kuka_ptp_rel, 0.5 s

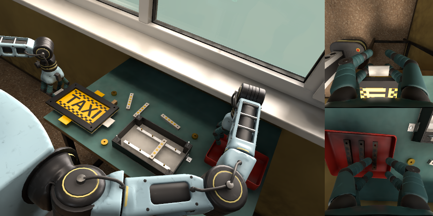R joints 78 54 -70 69 -100 97 98, 553 -401 86, 0 0 -100, -9 100 0, 29, tips 19 -23 131, 19 22 131, -19 22 131, -19 -22 131. L joints 73 78 -85 120 -98 82 43, 395 318 14, 0 0 -100, 100 2 0, 25, tips 19 20 131, 19 -20 131, -19 -21 131, -19 21 131. Torso joints 574. Base. Camera -11 -420 731, 62 32 -72, 55 -83 10

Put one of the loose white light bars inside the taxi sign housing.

R: PTP_REL {A1 1.50, A2 -9.08, A3 -2.40, A4 6.64, A5 0.52, A6 0.74, A7 -21.51}
R: GRIP(28.1)
L: PTP_REL {A1 -0.04, A2 0.02, A3 -0.03, A4 0.04, A5 -0.06, A6 -0.07, A7 0.03}
L: GRIP(25.1)
